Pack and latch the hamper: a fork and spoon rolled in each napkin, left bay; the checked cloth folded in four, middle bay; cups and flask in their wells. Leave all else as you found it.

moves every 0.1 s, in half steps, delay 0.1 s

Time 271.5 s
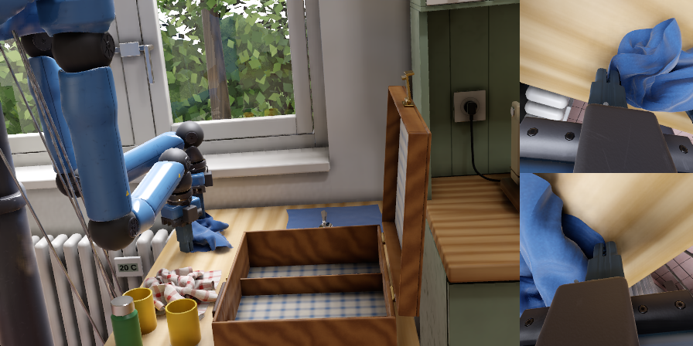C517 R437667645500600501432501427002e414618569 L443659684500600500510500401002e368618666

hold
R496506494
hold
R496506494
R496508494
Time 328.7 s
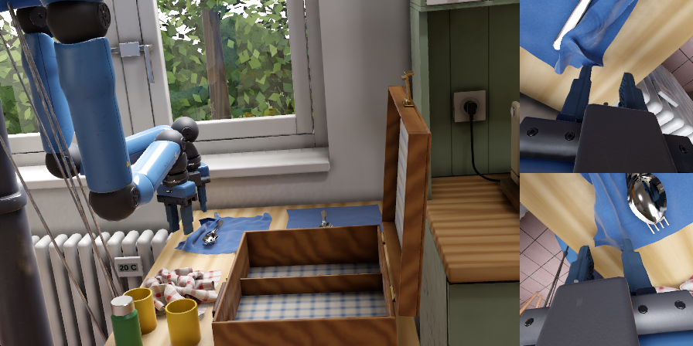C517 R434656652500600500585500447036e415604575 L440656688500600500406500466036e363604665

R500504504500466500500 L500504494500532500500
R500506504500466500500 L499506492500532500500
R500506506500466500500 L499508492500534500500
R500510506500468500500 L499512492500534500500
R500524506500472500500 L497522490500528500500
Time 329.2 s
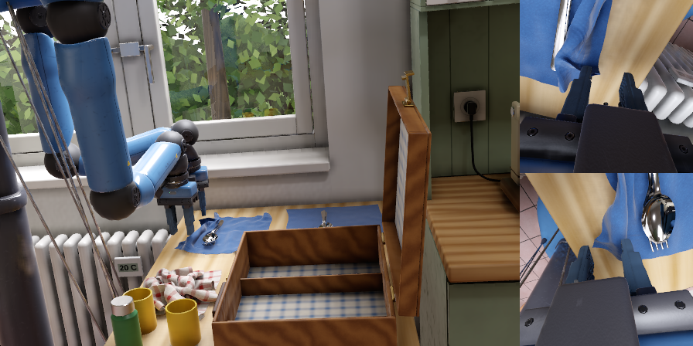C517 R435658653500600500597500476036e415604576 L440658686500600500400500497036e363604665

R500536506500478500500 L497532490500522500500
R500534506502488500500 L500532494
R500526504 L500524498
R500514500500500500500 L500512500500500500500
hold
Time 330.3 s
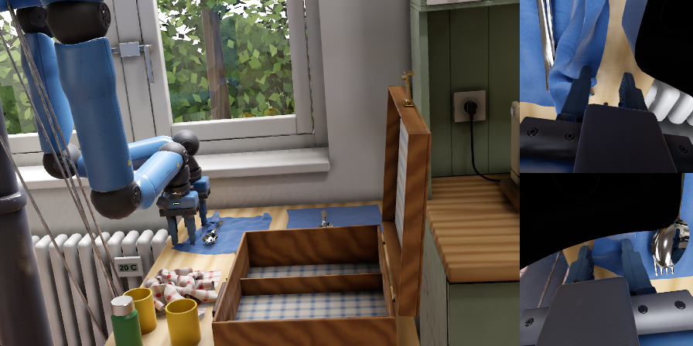C517 R434665654500600500599500490036e415604577 L440664685500600500401500510036e362604665

R493494507 L516488499
R490500505 L518496499
R492506503 L512510499
R496510502 L506518500
R498510500 L500516500
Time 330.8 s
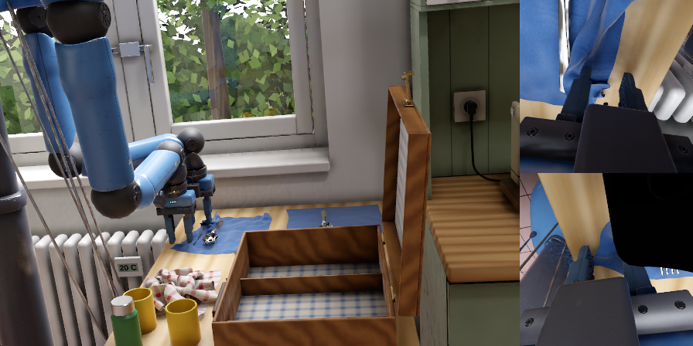C517 R433664655500600500599500490036e415604577 L443664684500600500401500510036e365604666

R500506500 L500510498
hold
R500500500 L500500500
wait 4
R500502500 L500502500
L500504500
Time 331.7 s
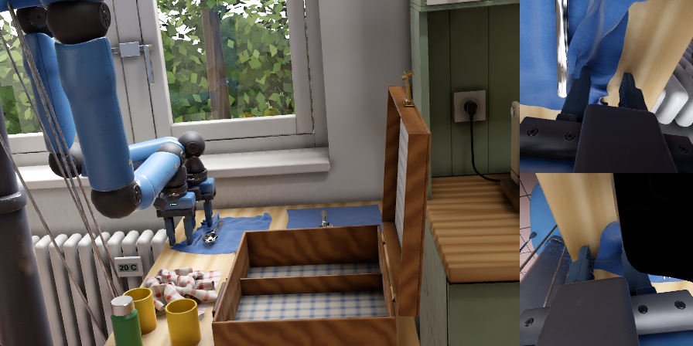C517 R432666656500600500599500490036e415604578 L443666684500600500401500510036e365604666

R500502500
hold
R500502500 L500502500
R500502500
R500502500 L500502500
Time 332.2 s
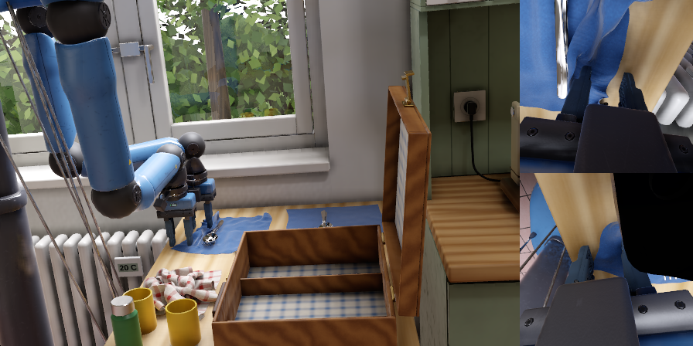C517 R432666656500600500599500490036e415604578 L443666684500600500401500510036e366604666

R500502500
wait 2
R500502500500500500497 L500502500500500500497
R500504500500500500508
hold
L500502500500500500497
R500504500500500500497
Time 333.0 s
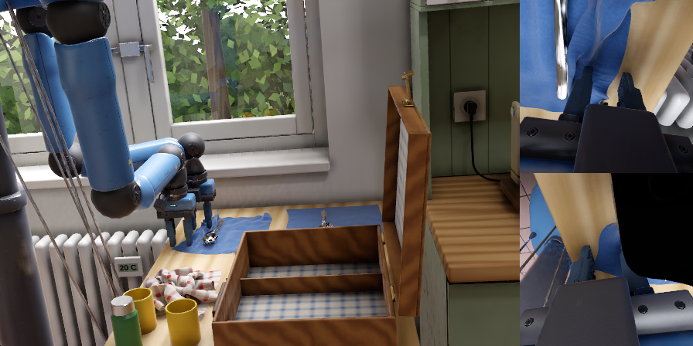C517 R432667656500600500599500490033e416604578 L443667684500600500401500510033e365604666

L498502500500500500497
hold
R500504498500500500508 L500502500500500500497
hold
R500504500500500500497 L500504500498500502497
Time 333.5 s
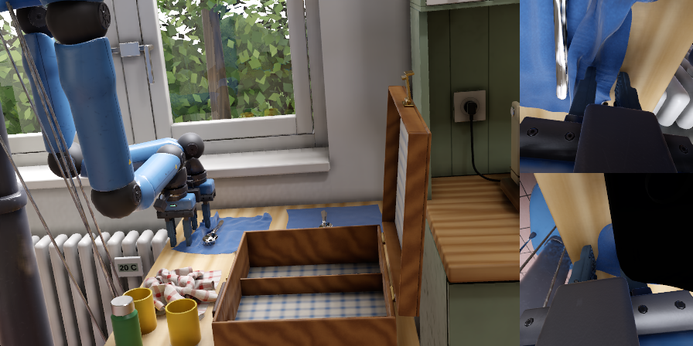C517 R432667656500600500599500490030e416604578 L443667684501600500401501510025e365604666

hold
L500504500500500500497
hold
R500506498500500500497 L498506500500500502497
hold
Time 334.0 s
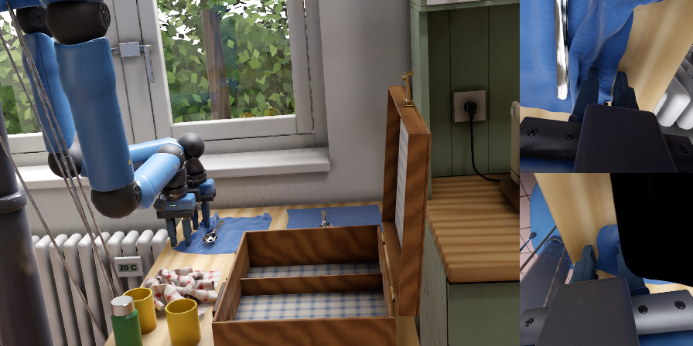C517 R432667656500600500599500490027e416604578 L443667684501600500401501510021e365604666

R502504498500500500497 L498504500500500500497
hold
R500504500500500500497 L498504500500500502497
hold
R500506500500500500497 L500506500500500502497
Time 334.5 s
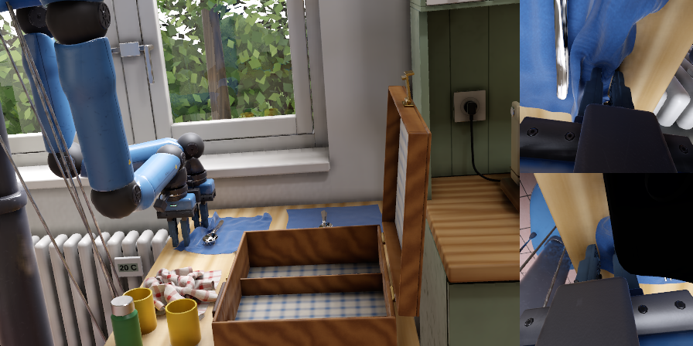C517 R432667656500600500599500490019e415604578 L443667684501600500401501510013e365604666

hold
R500504500500500500497 L498506502500500500497
L498504502
R502506500500500500497 L498504500498500500497
hold
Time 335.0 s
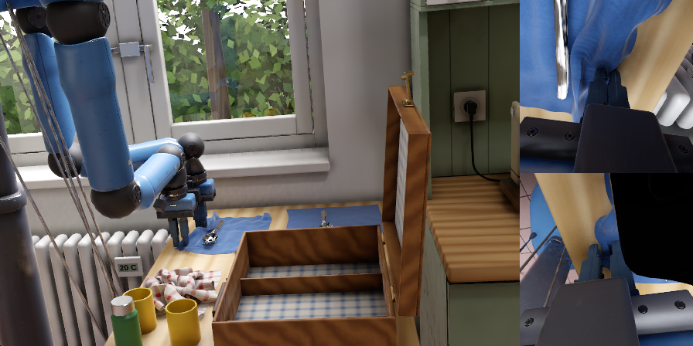C517 R432667656500600500599500490014e416604578 L443667684501600500401501510006e365604666

R500504498500500500497 L500506500500500502500
hold
hold
R502506500 L498504500
hold
L496504500
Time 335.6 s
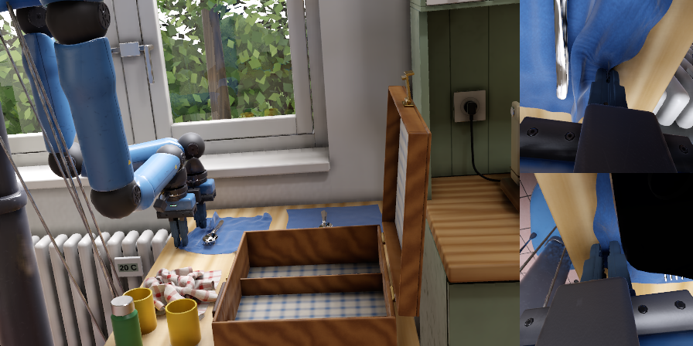C517 R432667656500600500599500490009e415604578 L443667684500600500401500510002e365604666

hold
R504506498 L496506500
L496506500
L494506500
R504506500 L494506502
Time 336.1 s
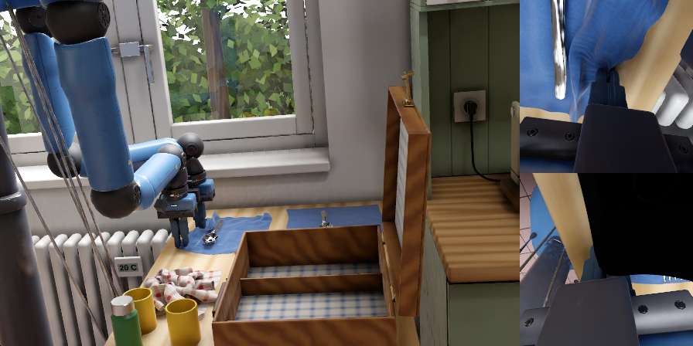C517 R433667656500600501599500490009e416604578 L443667684501600500401501510002e365604666

L494506502
L494504500
hold
R504506498 L496506500
L496506500
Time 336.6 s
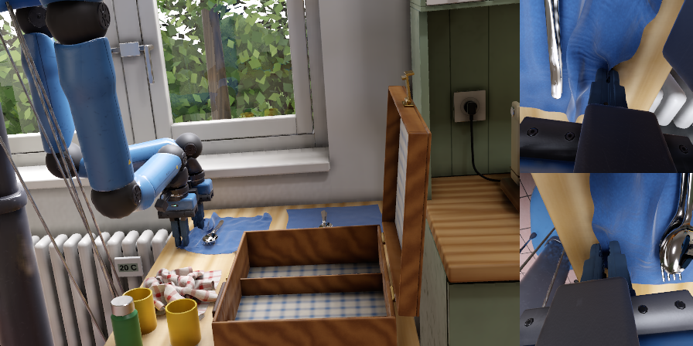C517 R433667656500600500599500489009e416604578 L442667684501600500401501510002e364604665

L494506500
R504506500 L494506500
L494506500
L494506502
R502506498 L494504502
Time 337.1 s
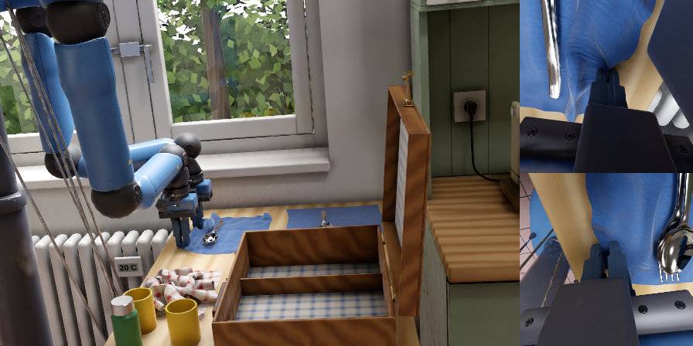C517 R434667656500600500599500490009e416604578 L441667684501600500401501511002e363604665

R504506498 L494506500
L496506500
L494506500
R504506498
L494506500
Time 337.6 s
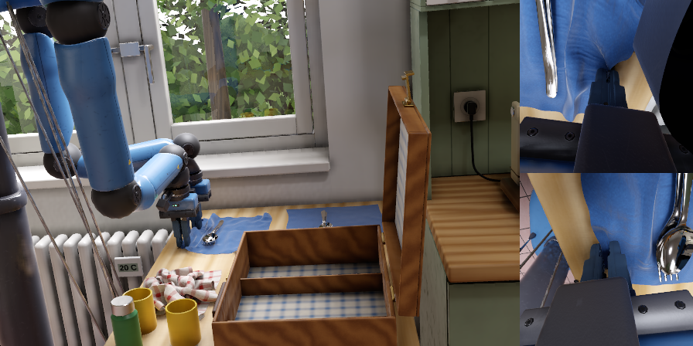C517 R434667656500600501599500490009e416604578 L440667684501600500401501511002e362604665

hold
L496506500
hold
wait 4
R502506500500500500495 L498504500
R502506500500500500495
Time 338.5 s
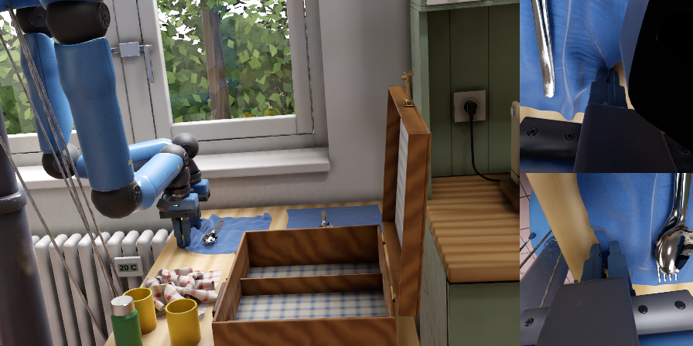C517 R434667655500600501599500490009e416604578 L439667684501600500401501511002e362604665

R504506498500500500495
hold
R502508500
R502508500498500498500
hold
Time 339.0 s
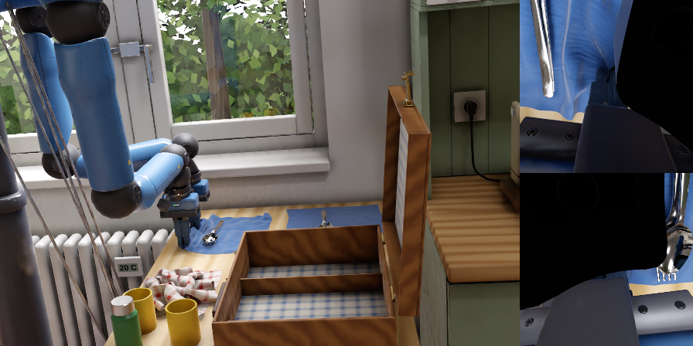C517 R434666655499600501599501490005e416604578 L439667684501600500401500510002e362604665

hold
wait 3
R502502498 L500496502
R504494498 L502488502
R508484499 L508476499
R512476499 L514468499
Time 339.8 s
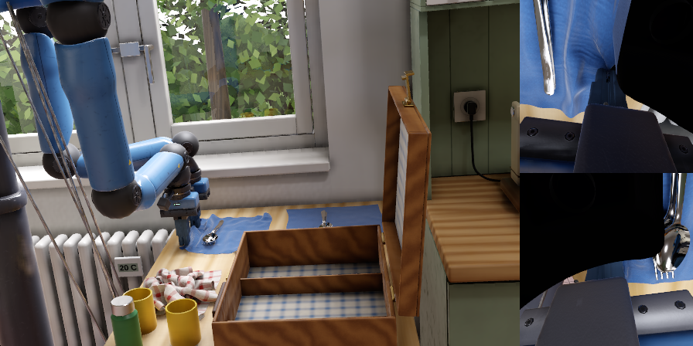C517 R435665655500600500599500490002e416604578 L439665685500600500401500510002e362605665

R516472497500502500500 L518468499
R518474497 L522472498
R522478498 L526478498
R526482498 L530484498500500502500
R530486498 L532490495
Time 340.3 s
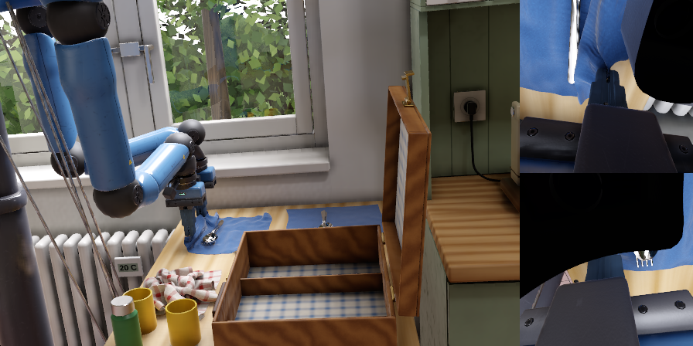C517 R440659654500600500599500489002e416604578 L445657684500600500401500510002e367604666

R532492497500500504500 L534496495500500504500
R530496498501500508500 L534500497501500508500
R528496496501500510500 L532500497501500510500
R522496498501500508500 L524500498501500510500
R514500499500500506500 L514500499501500508500
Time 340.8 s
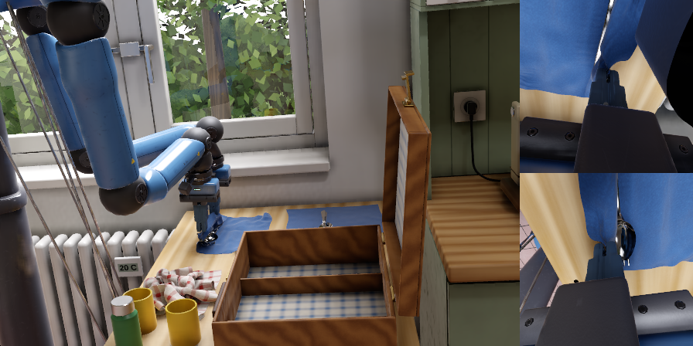C517 R448657654494600501599506489002e419604580 L454657683493600500401493510002e378603668

R506500500 L506500500
hold
hold
hold
R504500500500500502500 L506500500500500502500
